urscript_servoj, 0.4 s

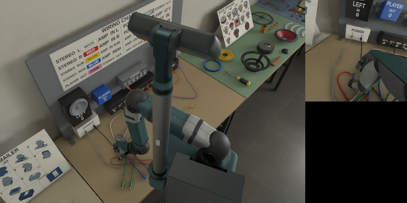R joints -83 73 115 -53 42, 86 486 22, -37 31 -88, 64 77 1, 10, tips 17 29 107, 17 65 108, 6 44 74. Torso joints 803. Base. Camera -473 30 1326, 59 24 -77, 38 -93 0
servoj([-1.4480, 1.2661, 2.0016, -0.9293, 0.7362])
rq_move(227)
set_thumb([0.017, 0.029, 0.107])
set_index([0.017, 0.065, 0.108])
set_middle([0.006, 0.044, 0.074])
set_torso([0.803])
set_base([0.000, 0.000, 0.0000])

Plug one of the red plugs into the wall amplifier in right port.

servoj([-1.4746, 1.3411, 1.9174, -0.9254, 0.7610])
set_thumb([0.018, 0.029, 0.106])
set_index([0.018, 0.066, 0.107])
set_middle([0.006, 0.044, 0.075])
set_base([0.000, 0.000, -0.0002])
